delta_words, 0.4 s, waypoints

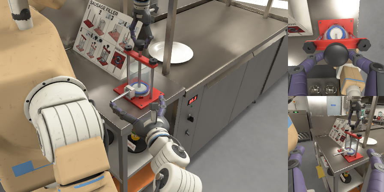R 3 500 600, -31 7 95, 95 3 31, 126, tips 0 -74 146, 0 74 147. L 5 515 1004, 0 100 0, 70 0 -72, 45, tips 0 32 146, 0 -30 146. Base. Camera 778, 2 62 78, 100 -4 0

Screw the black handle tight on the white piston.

R right 0 tipaway 0i500500500 L right 1 cw 52 close 14t500486497i500520495 B500500500
